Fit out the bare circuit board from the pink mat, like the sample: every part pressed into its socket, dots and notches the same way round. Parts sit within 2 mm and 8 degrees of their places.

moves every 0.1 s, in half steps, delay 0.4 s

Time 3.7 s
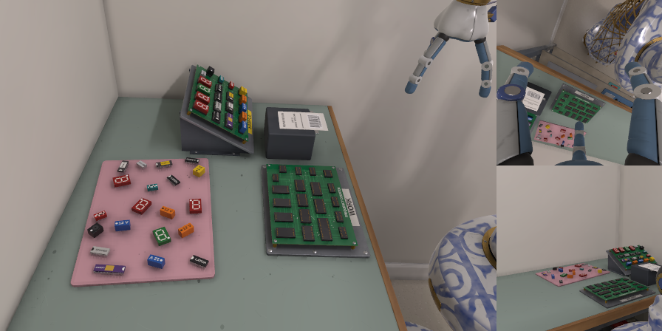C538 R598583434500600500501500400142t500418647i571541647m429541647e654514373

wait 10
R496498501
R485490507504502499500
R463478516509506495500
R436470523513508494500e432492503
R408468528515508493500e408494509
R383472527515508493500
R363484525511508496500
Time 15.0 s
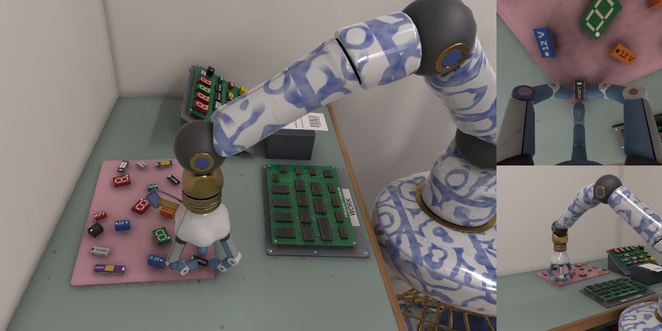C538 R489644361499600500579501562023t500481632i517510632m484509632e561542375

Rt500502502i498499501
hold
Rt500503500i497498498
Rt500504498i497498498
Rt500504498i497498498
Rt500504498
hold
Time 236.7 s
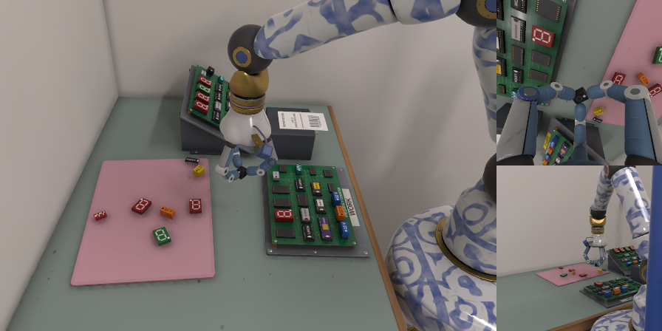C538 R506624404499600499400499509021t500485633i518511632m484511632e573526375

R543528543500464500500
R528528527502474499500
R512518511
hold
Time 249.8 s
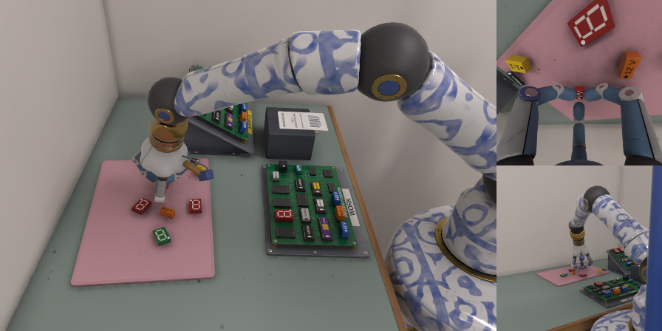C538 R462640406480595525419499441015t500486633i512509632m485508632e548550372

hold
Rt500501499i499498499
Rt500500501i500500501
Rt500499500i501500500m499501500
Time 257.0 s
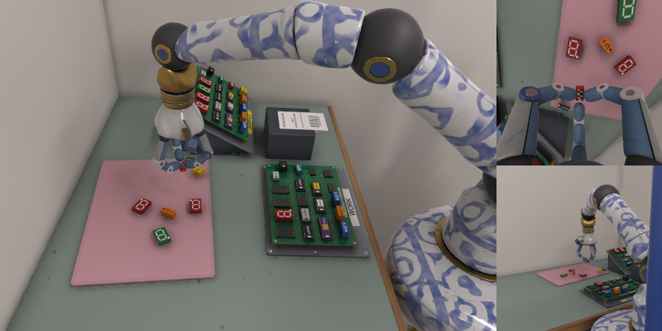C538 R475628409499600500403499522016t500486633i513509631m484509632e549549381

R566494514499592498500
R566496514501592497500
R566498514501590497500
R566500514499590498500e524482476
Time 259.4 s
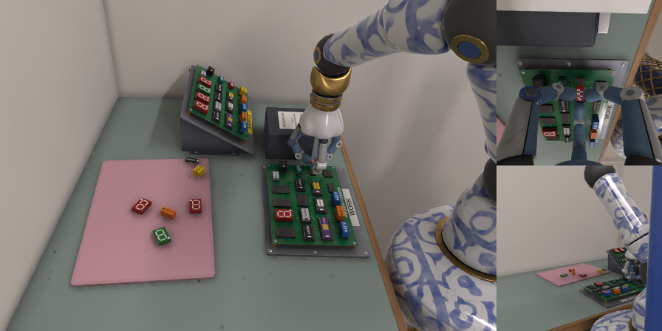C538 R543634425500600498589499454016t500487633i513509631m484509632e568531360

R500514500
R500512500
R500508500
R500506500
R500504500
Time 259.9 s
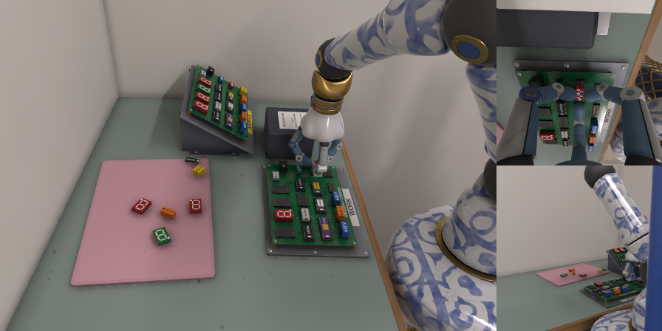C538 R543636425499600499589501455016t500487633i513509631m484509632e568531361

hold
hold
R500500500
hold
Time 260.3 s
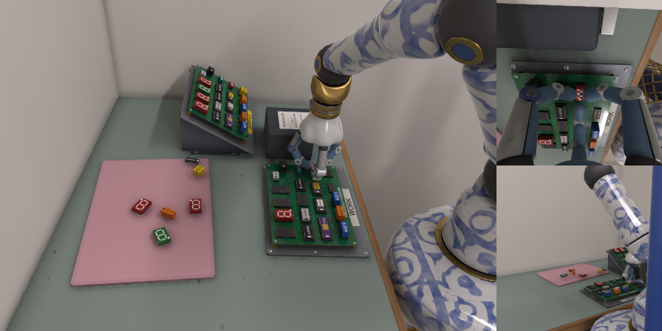C538 R543638425499600499589501455016t500487633i513509631m484509632e567532361

Rt500502499i498497499
Rt500501500i499499500
Rt500499500i501500500
Rt500498500i501501500m499501500
R500498500t500497500i502501500m498501500
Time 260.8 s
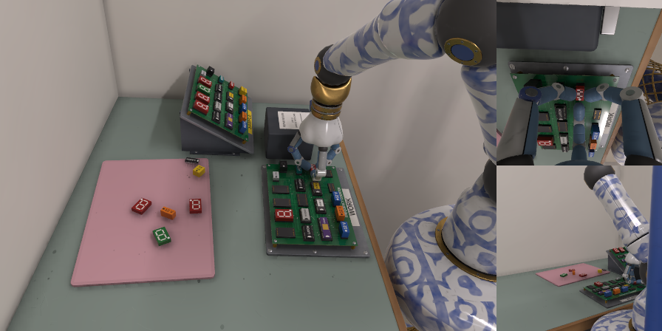C538 R543639425499600499589501455016t500487633i512509631m484509632e567532361

R500496500t500498500m499500500
R500492500t500497500i500499500m501499500
R500488500i501499500
R500488500i501499501m501500500
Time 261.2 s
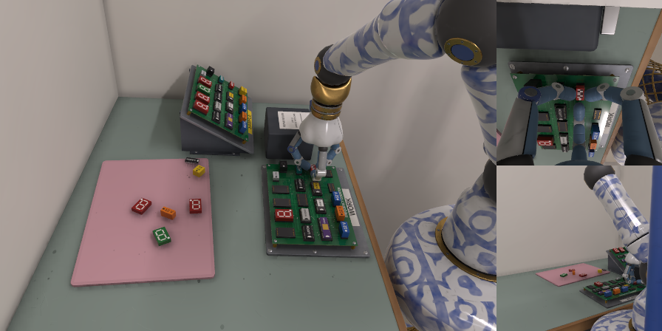C538 R543639425499600499589501455017t500486633i513509631m483509632e567532361

R500492500
Ri501500501
hold
hold
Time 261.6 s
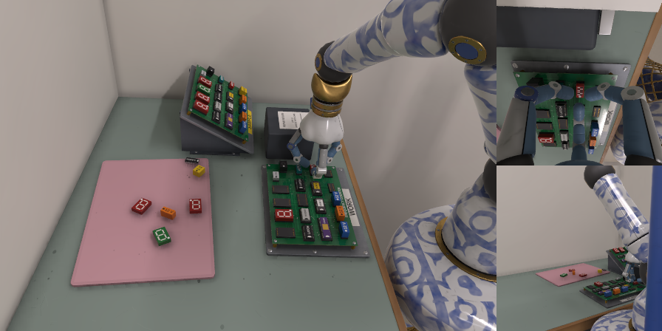C538 R543637425499600500589501455020t500482633i514509631m484509632e568531361

R501500504502500499500t500506499i496498500m504498500
R501500508504500499500
Rt500505500i496498500m504498500
R501500502t500504500i496497500m504498500
Ri496498500m504498500
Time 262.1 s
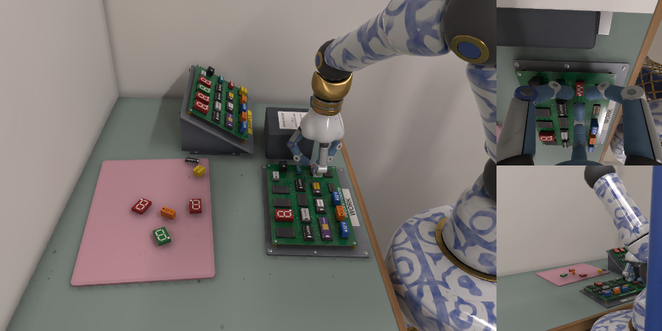C538 R543636425499600500589501455020t500482633i515509632m484509632e568531360

R500502500t500500499i499499499m501499499
R500506500t500503498i496498497m504497497
R500510500t500501500i499500500m501499500
R500516500t500502499i497498498m503498498
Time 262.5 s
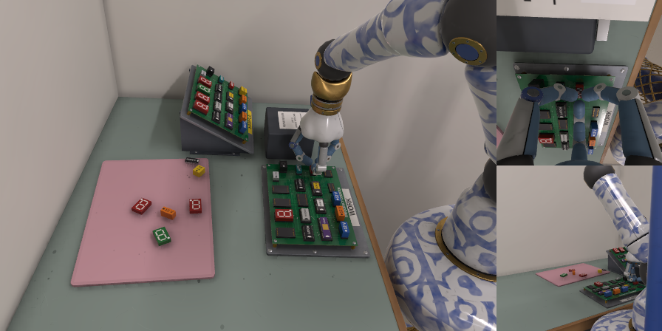C538 R543636426499600501589501455008t500489633i510506633m489507632e568531360

R500522500t500504498i494496497m506497497
R500524500t500505497i493495495m507496495
R499528498m507497497
R499528498t500504499
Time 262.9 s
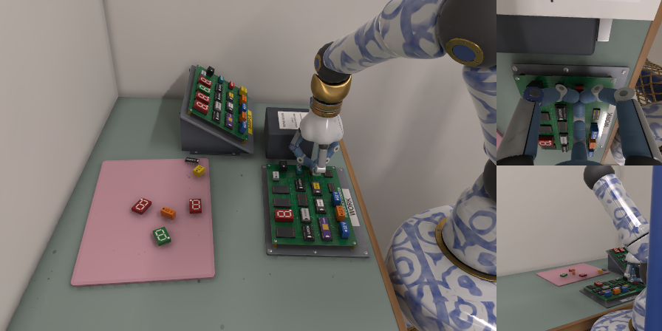C538 R543638426499600501589501455002t500491632i508505631m492505631e567532361

Ri494496498
hold
hold
R501508497t500502501i496497500m505498500
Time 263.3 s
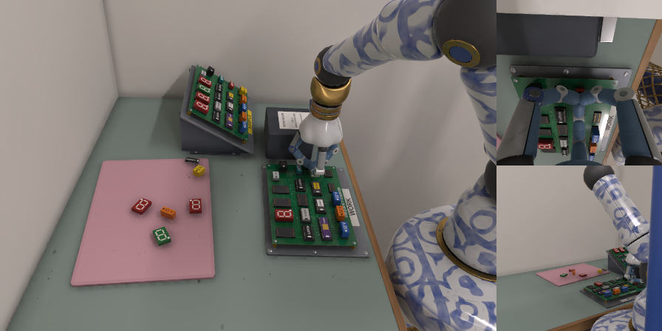C538 R543639426499600502589502455000t500493628i506504628m493503628e566532361

R501490497t500498503i500499502m500501502
R502480499t500494503i506503503m495504503
R502472499t500493502i507504503m494505503
R500466500
R500466500t500497501m497502501
R500478500
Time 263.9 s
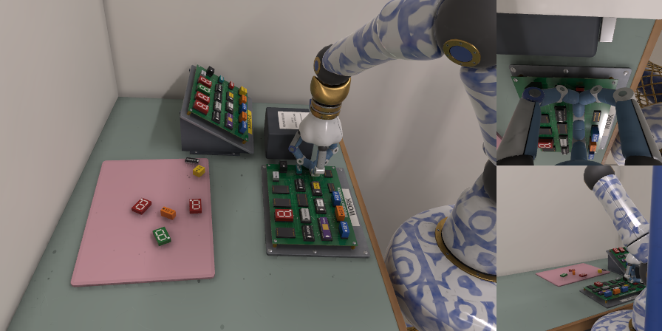C538 R543638426499600501589501455000t500492630i506504630m493503630e567532361

hold
Ri501500500
hold
R500498500500498500500t500498500i503501500m498501500
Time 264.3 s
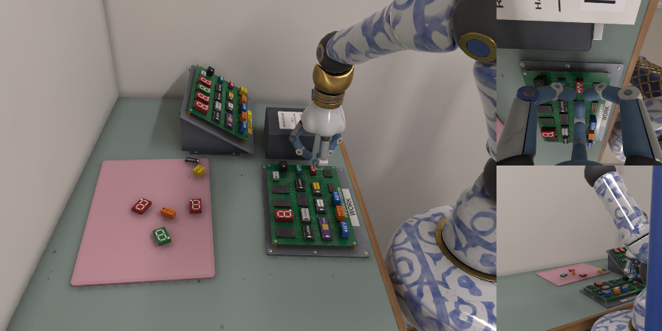C538 R543631426499600501589501455014t500485632i512507632m487508633e571530359

R489488499500482500500t500495500i505503500m495503500
R477478499500464500500t500495500
R455476498500444500500
R438478497500428500500
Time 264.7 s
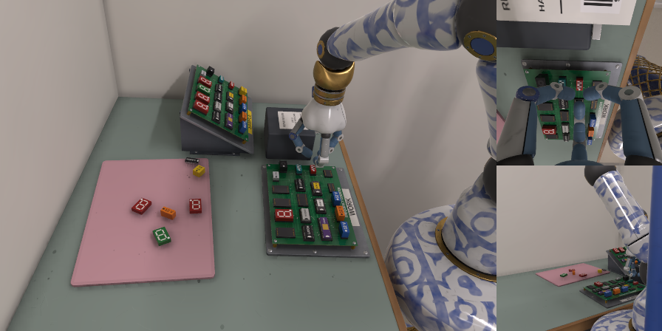C538 R543631426499600501589501455015t500484633i513508633m487508633e571529359

R423484497499416503500
R417488495499410503500
R413494497501408502500
R410498495501406502500
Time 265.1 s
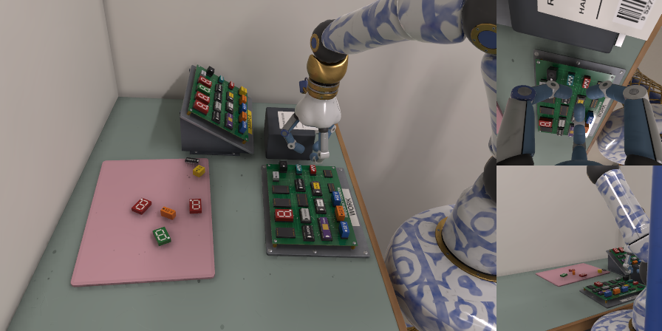C538 R538627425499600501598501479025t500479633i518510633m482511633e572528361

R412500495499408503500
R413504497499408503500
R413510497501408502500
R413514497501406502500e454542526
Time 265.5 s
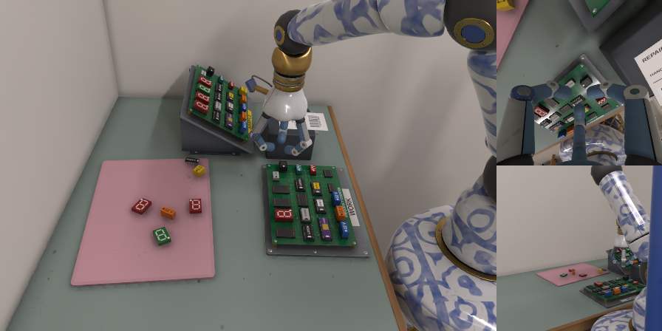C538 R521624424500600500591500543026t500479633i518510633m482511633e569529366

R415520496501406502500
R418528495501410502500
R429534496499418503500
R444538497499428503500
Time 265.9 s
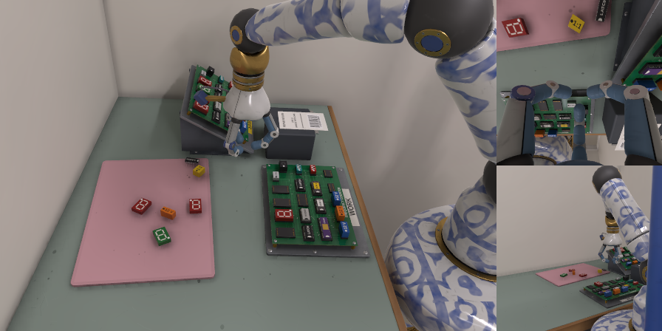C538 R502626423500600500543500591026t500479633i518510633m482511633e560536373

R466536498501444502500
R485530501501462502500
R496518499501480502500
hold
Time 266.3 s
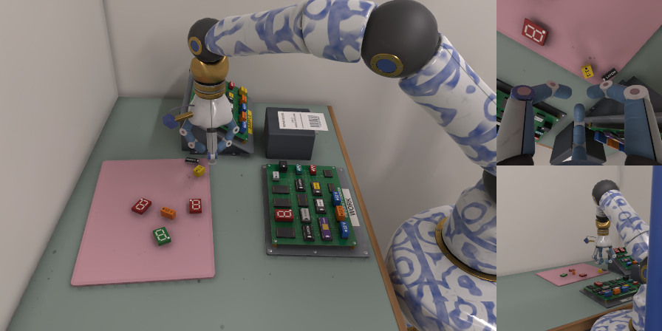C538 R485631422501600500478500598026t500479633i518510633m482511633e551546379

hold
hold
R499510503
R499520504
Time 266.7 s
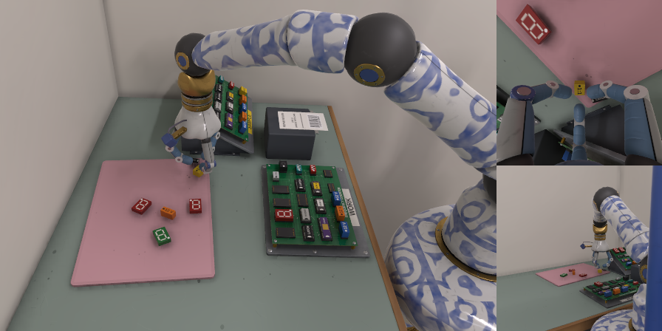C538 R480637422500600500449500586026t500479633i518510633m482511633e548550382

R501520502
R502514499
R500508500
hold
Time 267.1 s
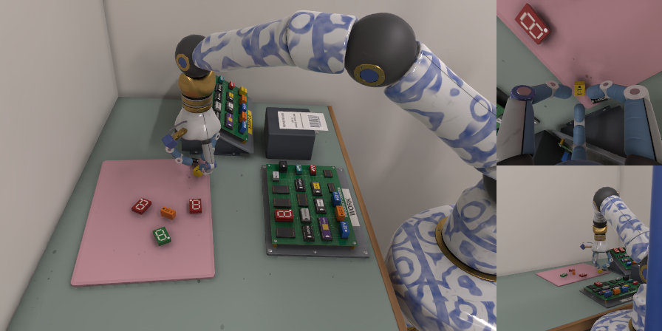C538 R480638422500600500449500586026t500479633i518510633m482511633e548551382

hold
hold
Rt500501502i498499501
Ri497498498
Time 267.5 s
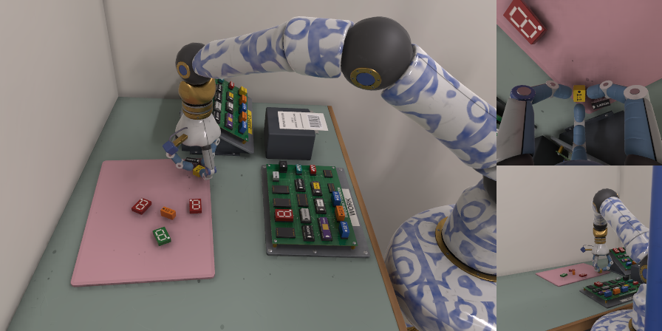C538 R480642422500600500449500586026t500479633i518510633m482511633e547552383

Rt500503500
Rt500504498i497498498
Rt500504498i497499498
Rt500504498
Rt500504498
Rt500504498
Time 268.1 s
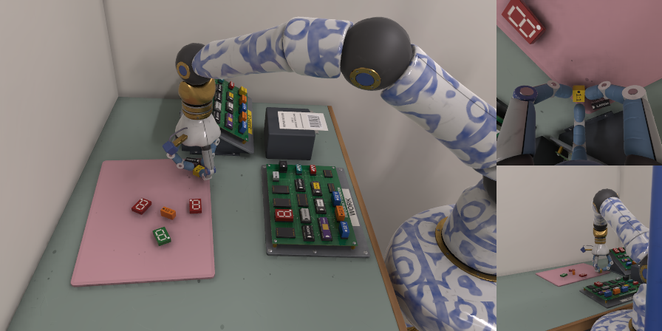C538 R480642422500600500449500586023t500480634i516509631m482511633e547552383

Rt500504498
hold
hold
R500494500
